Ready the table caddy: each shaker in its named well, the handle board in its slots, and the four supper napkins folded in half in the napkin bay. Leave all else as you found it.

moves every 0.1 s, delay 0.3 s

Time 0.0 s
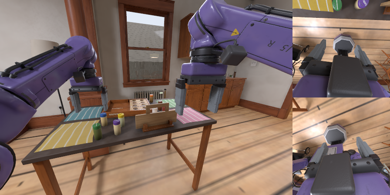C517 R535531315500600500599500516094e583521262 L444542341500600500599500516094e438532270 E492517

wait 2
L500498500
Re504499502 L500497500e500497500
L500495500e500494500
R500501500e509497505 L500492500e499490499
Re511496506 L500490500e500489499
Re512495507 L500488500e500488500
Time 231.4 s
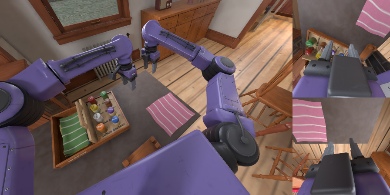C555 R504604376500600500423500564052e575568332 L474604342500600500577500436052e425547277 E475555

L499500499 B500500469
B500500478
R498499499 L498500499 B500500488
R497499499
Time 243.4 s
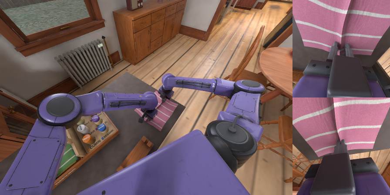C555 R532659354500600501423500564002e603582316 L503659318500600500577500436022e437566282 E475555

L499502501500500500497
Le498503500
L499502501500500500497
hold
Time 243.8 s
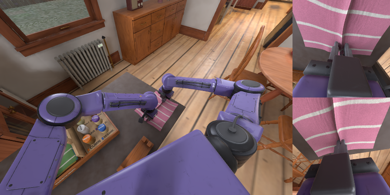C555 R532659354500600501423500564002e603582316 L503659318500600500577500436018e437566282 E475555

L500502500500500500497
hold
L500502500500500500497
hold
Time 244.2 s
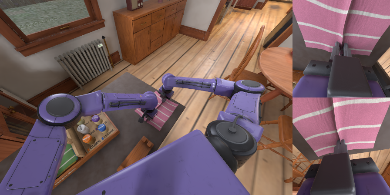C555 R532659354500600501423500564002e603582316 L503658318500600500577500436013e437566282 E475555

L500502500500500500497
hold
L500502500500500500497
hold
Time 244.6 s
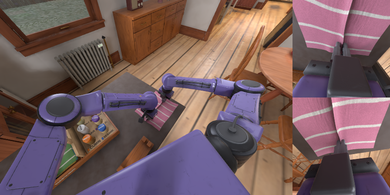C555 R532659354500600501423500564002e603582316 L503658318500600500577500436007e437566282 E475555

hold
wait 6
R500498500499501500497 L500499500500501501497
R500493500 L500495500
R500487500 L501488501
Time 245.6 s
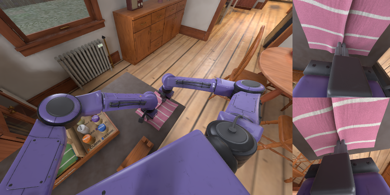C555 R532659354500600501423500564002e604582316 L503658318500600500577500436002e437566282 E475555

R500480499500500501504 L501481500500500500504
R499474499 L500474500e495486498
R499469499 L500469500e494486498
R499463500 L500463500
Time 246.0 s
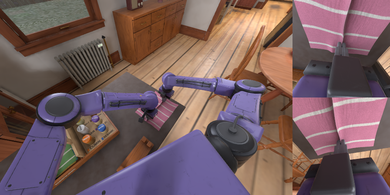C555 R532657353500600500423500564002e604582315 L503657318500600500577500436002e437565281 E475555

R500458500 L500459500
R500452500 L500453500
R500449500 L500449500e494473493
R500446501 L500446501e495474493
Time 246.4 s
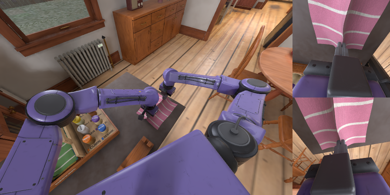C555 R532648353499600500423499564002e605579314 L503648318500600500577500436002e436561281 E475555

R499445503 L499445503e495475492
R496446507499499499500 L497446506499499500500e497476492
R494447511499498499500 L496447509500498500500e499478492
R491449517499496499500 L495450513500496500500e501479492
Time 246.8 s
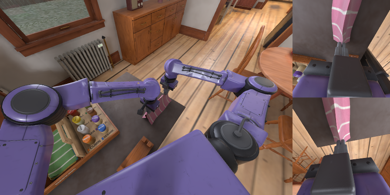C555 R532633354499600500423499564002e606576313 L503633319500600500577500436002e434553279 E475555

R488452522500495500500 L495452516500495500500e503482493
R485454526500494500500e476492521 L494454520500494500500e506484494
R484457528500493500500e473491522 L493456522500494500500e508486495
R484459529500493500500e471490522 L492459523500493500500e509489496
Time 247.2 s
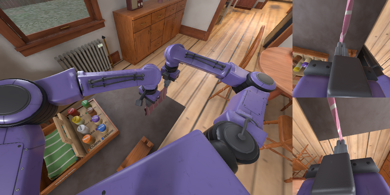C555 R530615358500600499421501562002e602572317 L502615322500600500579500438002e433545276 E475555

R484461529501494500500e471488520 L492460523500493500500e510491497
R484463527501494500500 L493463521500494500500
R485465525501494500500 L494465520500495500500
R487468522500495500500 L494468518500495501500
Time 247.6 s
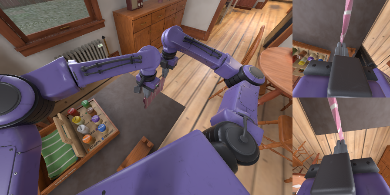C555 R525602366500600499417501556002e594569324 L499602328500600500583500444002e436541275 E475555

R488470520500495500500 L494471517500495501500
R490473518500496500500 L495474515
R490476517501496500500 L495477514500496500500
R492479515501497500500 L496479512
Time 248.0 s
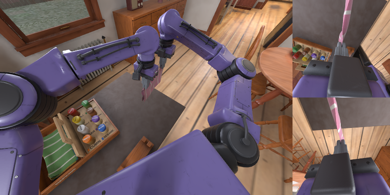C555 R521592373500600499414501552002e585565328 L498592334500600499586500448002e440539274 E475555

R492482513501497500500 L496482510501497500500
R494485510 L497485508501497500500e507502501
R495488508500498500500 L498488506e506505503
R497492505e493492501 L499492504
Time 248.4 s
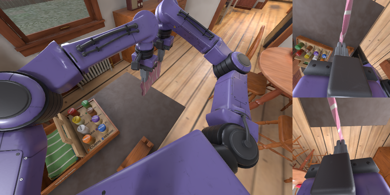C555 R518586378500600499413500549002e581561330 L496586338500600499587500451002e443538274 E475555

hold
hold
hold
L500500500
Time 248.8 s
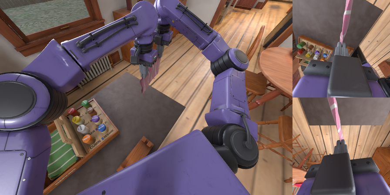C555 R517583380500600499412500547002e577559331 L496583340500600500588500453002e445539274 E475555

hold
hold
B500500504
B500500511
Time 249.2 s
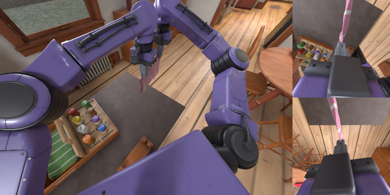C555 R517582380500600499412500547002e577558331 L496582340500600500588500453002e445539274 E475555

B500500522
R498500500 B500500531
R497500500 B500500540
L497500500 B500500548
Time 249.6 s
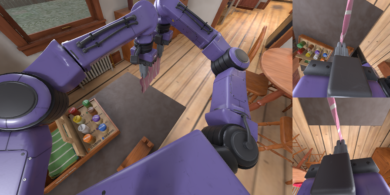C555 R517582380500600499412500547002e576558331 L496583340499600500588501453002e445540274 E475555

R498499500 B500500556
B500500562
R498499499 B500500568
L499499499500499500500 B500500574
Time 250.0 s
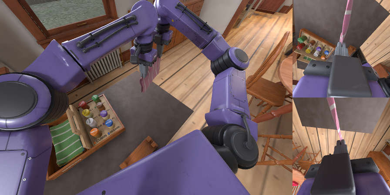C555 R516583380500600499412500547002e576558331 L495583340499600500588500453002e445540274 E475555

L499499499 B500500580
B500500584
B500500587
R499500500 B500500590
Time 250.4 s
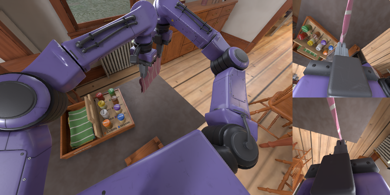C555 R516582380500600499412500547002e576558331 L495583340499600500588500453002e445539274 E475555

B500500591
B500500592
R499499499 B500500591
B500500590
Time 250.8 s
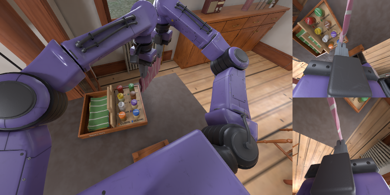C555 R516582380500600499412500547002e580558328 L495582340499600500589500454002e447539276 E475555

B500500587
B500500584
B500500579
B500500574
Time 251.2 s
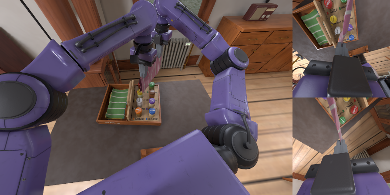C555 R516582380500600499412501547002e579558329 L495582340500600500589500454002e447539276 E475555

R501500500 B500500568
B500500562
B500500555
B500500547
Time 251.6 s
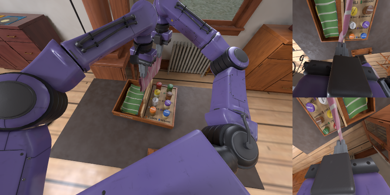C555 R516582380500600499412501547002e576558331 L495582340500600500589500454002e445539274 E475555

R502500499 L501500500 B500500538
B500500529
B500500521
B500500512
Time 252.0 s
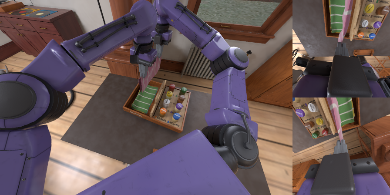C555 R516582380500600499412501547002e578558330 L495582340500600500589500454002e446539275 E475555

R502499500 L502500500500501500500
hold
hold
hold
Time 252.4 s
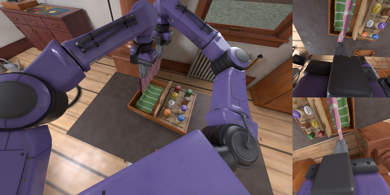C555 R516582380500600499412501547002e577558331 L495582340500600500589500454002e445539274 E475555

hold
hold
hold
R501504498 L502504499500499499500
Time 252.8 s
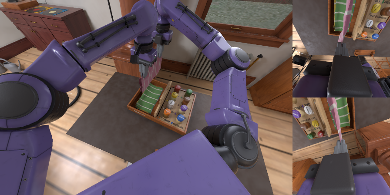C555 R517582380500600499412500547002e576558331 L496582340500600500588500453002e445540274 E475555

R503508497500499499500 L503508497499499498500
R504514495500499498500 L505513495499498497500
R506518495499499497500 L506517494498499497500
R507523493498499496500 L508522493498499496500
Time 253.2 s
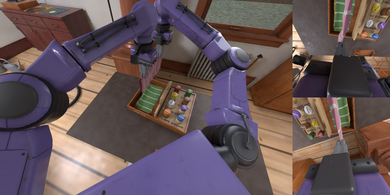C555 R517583380500600499412500547002e577558331 L496583340500600500588500453002e445540274 E475555

R509527492498499495500 L509526492498499496500
R510530491497499495500 L512530490498499495500
R510533491497499495500 L512533489497499495500e488514506
R510534491497499495500 L512534490497499494500
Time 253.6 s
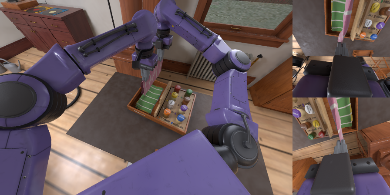C555 R519589378504600498411504546002e580560330 L498589338504600498589496454002e443541275 E475555

R510535492497499494500 L511535490497499494500
R510536492497499494500e505517500 L511535492497499493500
R510536493496499493500 L510536492497499493500
R509535494496499494500 L509534494497500493500
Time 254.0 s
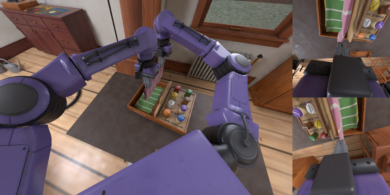C555 R522599376509599496411510545002e582564330 L502599335509599495589490455002e439545277 E475555

R508533495497500494500 L508533495497500494500
R506530496497500494500 L507530496497500495500
R506526496498500495500 L506527496497500495500e496519505
R505523497498500495500 L505523496498500496500
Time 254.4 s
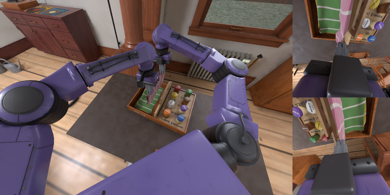C555 R525609374515599492412517543002e583568330 L504609333515599493588483456002e437549278 E475555

R504520497498500496500 L504520497498500496500
R504517498 L503516498498500497500
R503514498499500497500 L503514498499500497500
R502509499 L502509499499500498500
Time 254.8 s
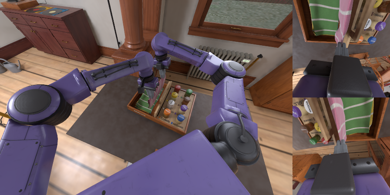C555 R526616373520597490413523543002e583570330 L506617332520597490587477457002e436554280 E475555

hold
hold
hold
hold
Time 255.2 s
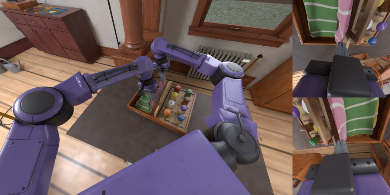C555 R527621373523597489413526543002e583572330 L507621332523597489587474457002e435557280 E475555

R497503501499500500500 L497503502500500499500
R493506503499500499500 L493506503
R489509505498500498500 L489510506499499498500
R486512507 L486512507499500497500
R485513507498500497500 L485514508498500497500
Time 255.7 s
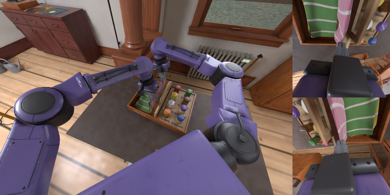C555 R527621373523597489413526543002e582572330 L507621332524597488586474457002e435557280 E475555

R485514507499500497500 L484514507498500497500
R485514507499500497500 L485515507498500497500
R485515507499500497500 L484515507
R484515507 L485515507499500497500e492515502
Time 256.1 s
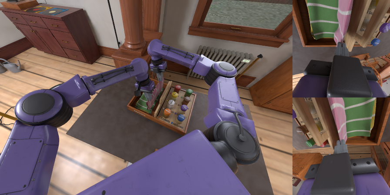C555 R523625375526596486414530542002e576573333 L503625334526596487586471458002e432561280 E475555

R484515508499500498500e476510505 L485515508e492514500
R484515508499500498500 L485515508499500497500e491517500
R485515508499500498500 L485515508499500498500e493513499
R485516507499499497500 L485515507499500497500e493514500
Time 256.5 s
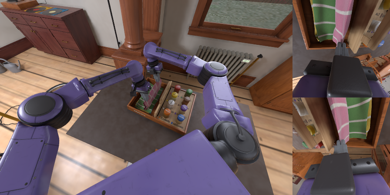C555 R519629377529595485415532542002e571575334 L499629336529595486585468458002e430563281 E475555

R485515507499499497500 L485515507
R485515507499500497500 L485515507499500497500
R485515507499500497500 L484515508498500498500
R485515507 L484516508498500497500
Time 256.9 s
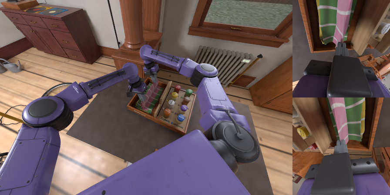C555 R514634379531594484416535541002e563578335 L494634339531594485584465458002e428568281 E475555

R485515507499500498500 L485515507
R485515507499500498500 L485516507499500497500
R485515507499500497500 L485515507
R485515507 L485515507499500498500
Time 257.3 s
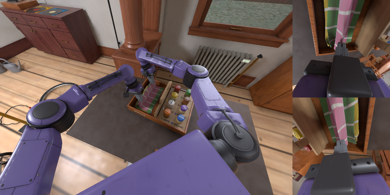C555 R509639382534592483417538541002e553581336 L489639341534592483583462459002e426573280 E475555

R486514507499500497500 L486514507499500498500
R488512506 L488512506499500498500
R490510505 L491510505499500498500
L494506503
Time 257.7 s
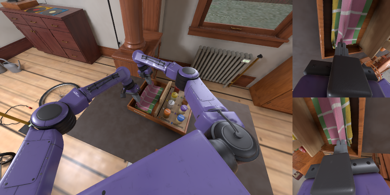C555 R505644384536591482418541540002e543583335 L484644343536591482582460459002e426576280 E475555

hold
hold
hold
hold
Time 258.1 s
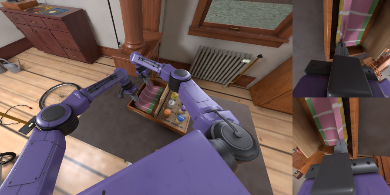C555 R502646385537591481419542540002e537584333 L482646344538591482581458460002e427579280 E475555

R497499502500500499500 L497499501
R495499503 L495499502499499500500
L495498503
L496499502
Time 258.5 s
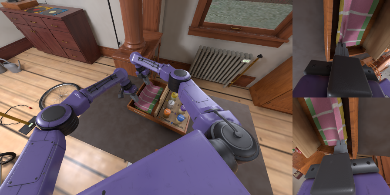C555 R502646385537591481419542540002e537584333 L482646344538591482581458460002e426579280 E475555

L498499501500500500500
R500499500500499500500
hold
L500500500
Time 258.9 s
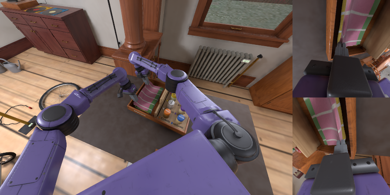C555 R501646386538590481419543540002e533584333 L481646345538590481582457461002e427579280 E475555

hold
R500500500500500500515 L500500500500500500515
hold
hold
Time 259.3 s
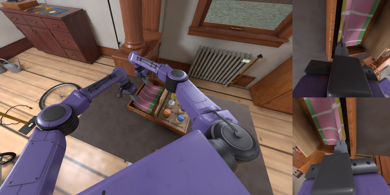C555 R501646386538590481419543540002e533584333 L480646345538591481581458460002e427579280 E475555

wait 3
R499499500 L499499500
R498496501501501501500 L498496501501501501500
R496492502501501502500 L496492502502501502500
R494487503502501504500 L494488503502501503500
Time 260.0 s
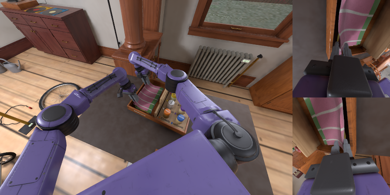C555 R501646386538590481419543540017e533584332 L481646345538591481581458460017e427579280 E475555

R492483503502500505500 L493484503502500505500
R490479504503500506500 L491480504503500506500
R489476505503500506500e506491502 L490477505503500506500e495485500
R488475506504500507500 L488474506504500507500e495484499
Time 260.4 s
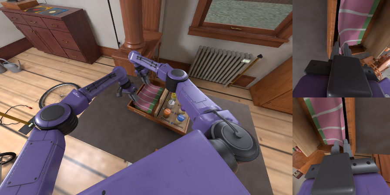C555 R499644386536592482418540541017e534582333 L479644346536592482582460459017e426576280 E475555

R488475506504500507500 L488474506503500506500
R489476506504500506500 L488475506503500506500
R491480505503500505500 L491481505502500505500
L494487503
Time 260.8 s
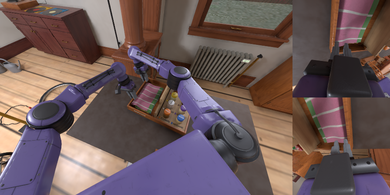C555 R497638388531594485416535542017e535580334 L477638347531594485584465458017e425573280 E475555

L497494501501500502500
hold
hold
hold
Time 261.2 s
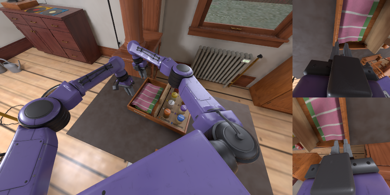C555 R493631389525596488414528543017e537577334 L474631349525596487586472457017e425568280 E475555

hold
R501491497501501502540 L498495498501500502540
R503482494502502504540 L496489496502500504540
R506470490504503507540 L493482494503500506540
R509462486505504509539e549487505 L492477492504501508540
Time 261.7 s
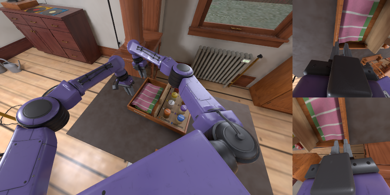C555 R493631389525596488414528543017e537577334 L473631349525596488586472457017e425568280 E475555

R511454483506505511500e553485503 L490472490505501509532
R513449481506505513500e555484500 L488469488505501510500
R517447478506505513500e557483496 L485466486506501511500
R521448475506506513500 L482464484506501512500
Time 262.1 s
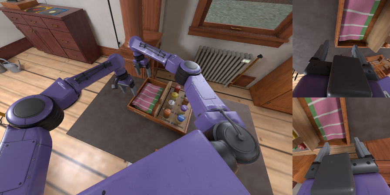C555 R495624387519598491414521546093e546574336 L472627347520597490587478457091e422564279 E475555

R527453470505508510500 L480464481506501511500e482467483
R533458467504511507500 L479465479505501510500e481470481
R538465464502513503500 L478467476e478474479
R542471462500514501500 L477470475501500504500e476477478
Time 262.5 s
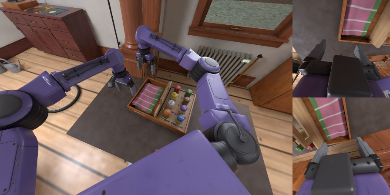C555 R499610382506600497414507551094e563570335 L468618344509599496589490455094e418554275 E475555

R545475460499514500500 L476473473e474480477
R546478460499514500500 L475475473e474483476
R547479460499513500500 L476477473e474485475
R546479460499513500500 L477479474
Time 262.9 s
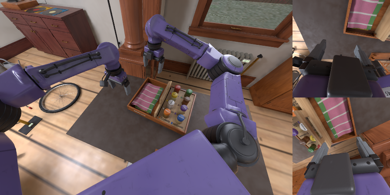C555 R509598372500600501421499561094e579565331 L462607337501600500589500454094e412545269 E475555

R545480461499512499500 L479482476
R543481462499512499500 L480483478
R540483466499511499500 L482486480
R536484469499510500500 L484486483
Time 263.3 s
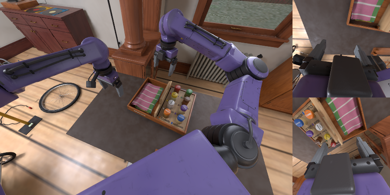C555 R523591360499600501430499571094e594562323 L455600329500600500589500454094e404540262 E475555

R531486474499509500500 L486489485
R526488477499508500500 L488490487
R521491482499506499500 L490492489e490499489
R517493486499505499500 L491493491
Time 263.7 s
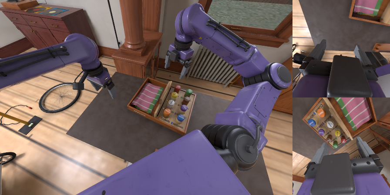C555 R536585350500600501439499579094e605562314 L449595323500600500589500454094e399537256 E475555

R511495491
hold
hold
hold
